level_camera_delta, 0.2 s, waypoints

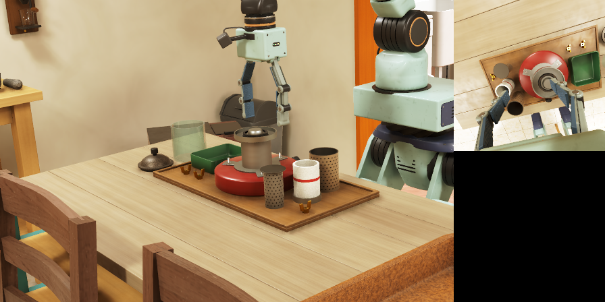R 56 371 1481, 0 100 -1, -60 1 80, 102. Base. Camera 547, -2 29 96, 100 7 0

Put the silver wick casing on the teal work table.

R482511536501500500511 B500500500
